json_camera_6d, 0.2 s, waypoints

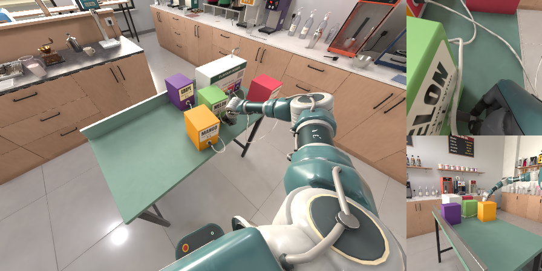R 123 -93 877, -57 33 75, 79 -3 61, 0, tips 11 44 122, 16 58 126, 6 44 63, -10 42 56, -22 42 51. Base. Camera 691, 0 -61 -79
{"arm": {"position": [0.123, -0.093, 0.877], "rotation": [-0.219, -0.944, 0.247, 0.794, -0.025, 0.608], "gripper": 0.000, "thumb": [0.011, 0.044, 0.122], "index": [0.016, 0.058, 0.126], "middle": [0.006, 0.044, 0.063], "ring": [-0.010, 0.042, 0.056], "little": [-0.022, 0.042, 0.051]}, "base": [0.000, 0.000, 0.000]}

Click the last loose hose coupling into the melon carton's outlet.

{"arm": {"position": [0.125, -0.094, 0.878], "rotation": [-0.181, -0.955, 0.233, 0.798, -0.004, 0.602], "gripper": 0.000, "thumb": [0.018, 0.065, 0.112], "index": [0.023, 0.027, 0.110], "middle": [0.006, 0.045, 0.065], "ring": [-0.010, 0.042, 0.058], "little": [-0.021, 0.041, 0.052]}, "base": [0.001, 0.000, 0.003]}
